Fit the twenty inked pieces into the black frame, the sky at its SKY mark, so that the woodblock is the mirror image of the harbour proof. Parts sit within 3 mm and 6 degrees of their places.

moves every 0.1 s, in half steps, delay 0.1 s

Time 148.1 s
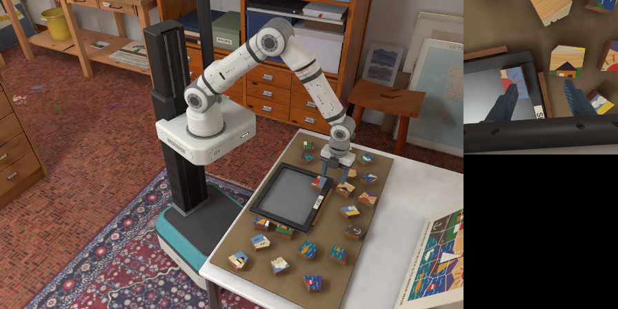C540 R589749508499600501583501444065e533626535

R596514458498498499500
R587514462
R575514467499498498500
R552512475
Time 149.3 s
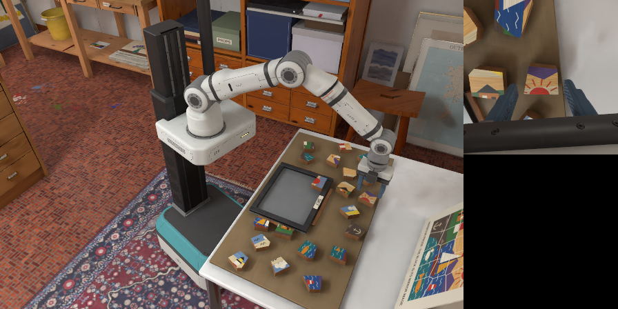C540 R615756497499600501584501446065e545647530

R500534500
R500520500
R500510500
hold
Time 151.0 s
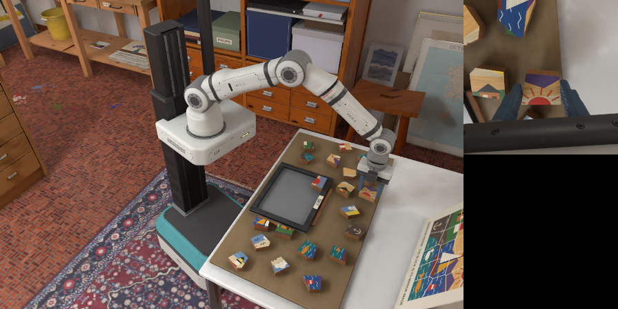C540 R614750497500600500587500450052e543643531

R445484526500452500500
R424498537500432500500
R407502545499418502500
R399504549499410502500
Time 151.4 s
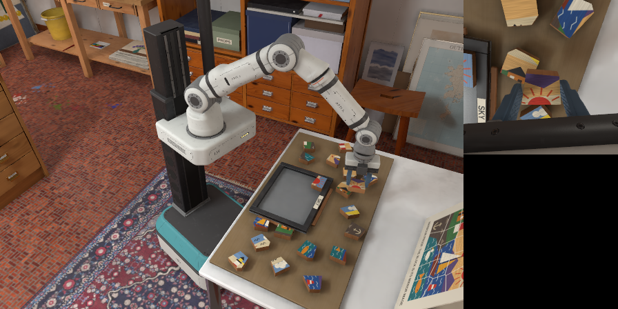C540 R599748505500600500600500495052e535629535

R397506551501408502500
R397510551501408502500
R399512549500408500500
R409512546500416500500
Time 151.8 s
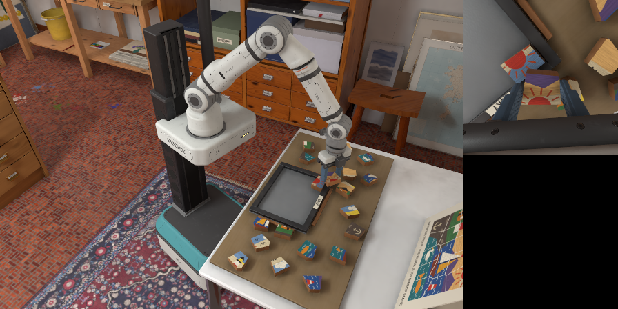C540 R577750515500600500581500559052e526618539

R421512539501428502500
R443510528501448502500
R464508517500468500500
R483504508500486500500
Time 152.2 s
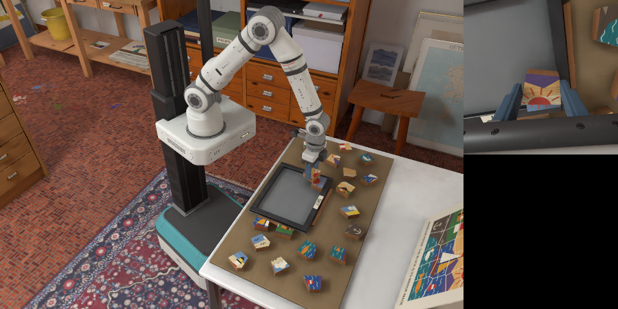C540 R564751522500600501551500586052e521613542

hold
hold
hold
hold
R500506500
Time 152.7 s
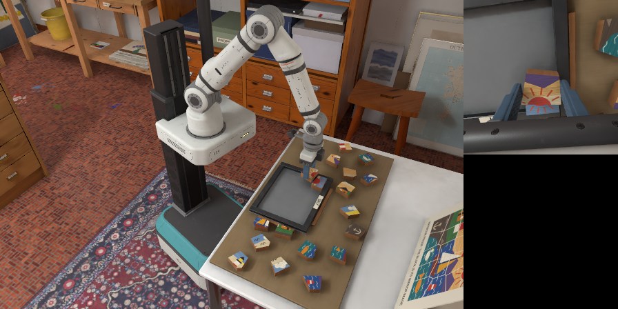C540 R564751522499600501550500586052e521613542

R500510500
R500518500
R500524500
R502528501499498498500
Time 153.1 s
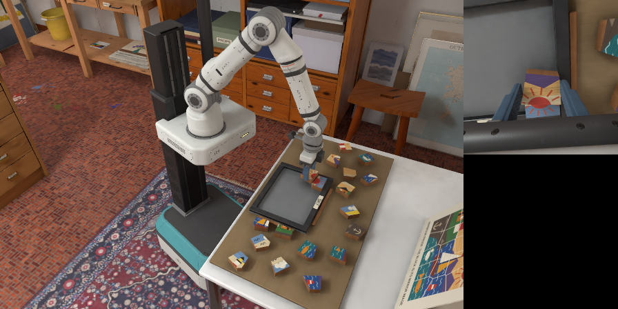C540 R563755522499600501550500586052e523615541

R504524501
R502518501500500500500
R502512501
R502508501
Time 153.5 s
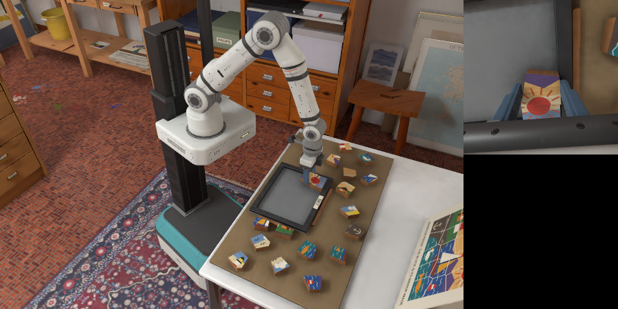C540 R564758522500600501550500587052e526617540

hold
hold
R500502500500500500510
R500502500500500500508
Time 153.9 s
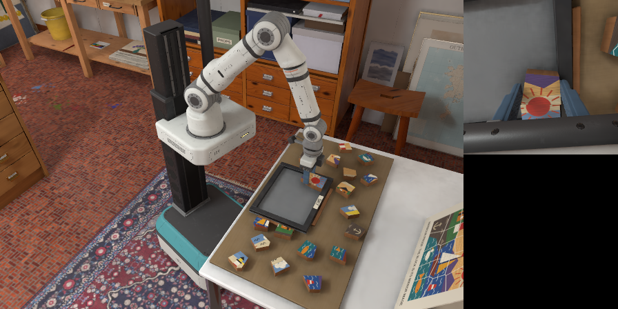C540 R564758522500600501550500587055e526618540

hold
hold
hold
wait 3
R500488500
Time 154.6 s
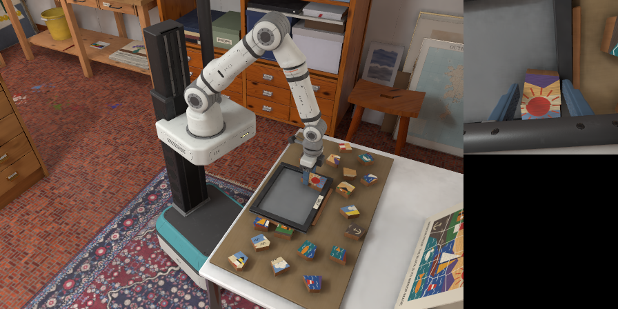C540 R564758522500600501550500587060e526618540

R499472498
R499458489500498500500
R496458476500496500496
R496472453500494500500
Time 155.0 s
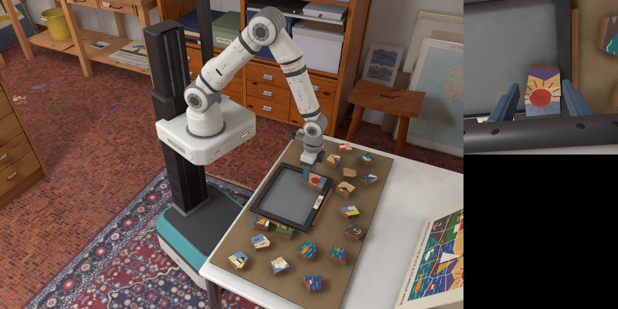C540 R564751520500600501549500587057e521613541

R492490429500492500500
R491500411500490500500
R490500400500488500500
R489502395500488500500
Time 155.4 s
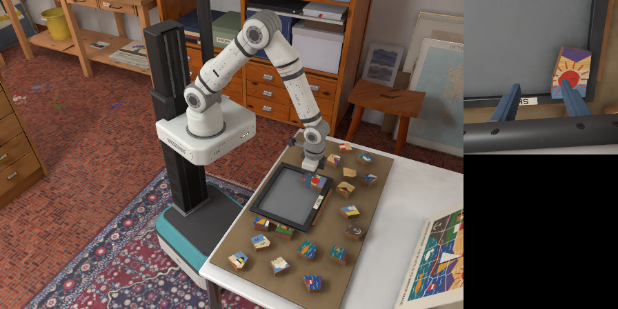C540 R562749502500600501542499591056e518615532

R490502394498488499500
R487502395498486501500
R487500395498486501500
R489502395498488499500
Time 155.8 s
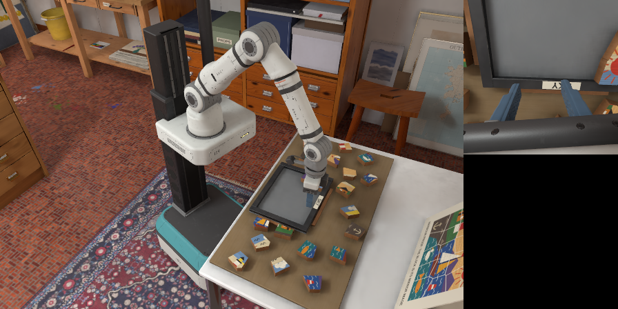C540 R560749480499600501533499594056e516620520

R489502395500488500500
R489502395500486500500
R489502395498486499500
R489502395498488499500
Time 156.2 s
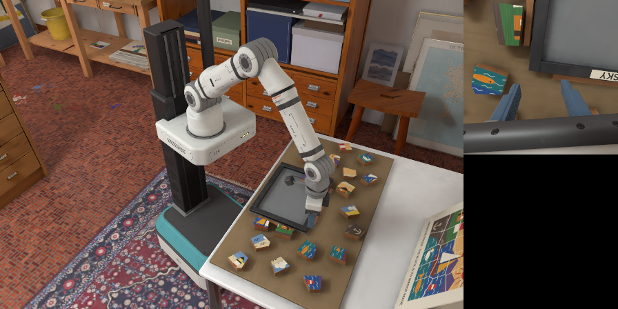C540 R558749454500600501523499597056e514628509

R489502395498488499500
R490504394498488499500
R489506395500488500500
R489510395499488502500
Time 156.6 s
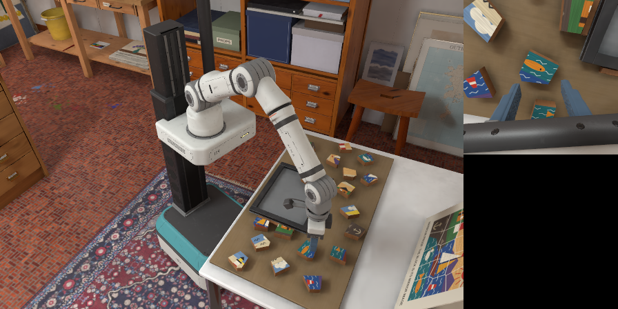C540 R556749435500600501515499599056e512640498

R489514397498488501500
R490516406498488499500
R491516421498490499500
R495514443498492499500
